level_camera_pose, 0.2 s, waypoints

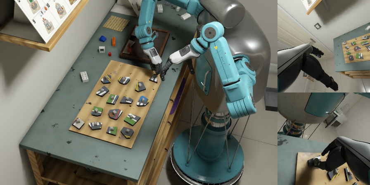R 114 1441 1556, 0 100 0, 52 0 -85, 13, tips 15 27 124, 15 66 125, 6 44 74. L 168 1034 1102, 0 100 0, 98 0 21, 96, tips 15 12 123, 21 -106 124, 4 -106 125. Base. Camera 1509, 1 72 70, 100 -2 0
R529860639500600500552500415013t500500500i500500500m500500500 L542758525500600500598500521096t500500500i500500500m500500500 B500500500

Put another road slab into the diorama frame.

R528864639500600500552500415013i499501500
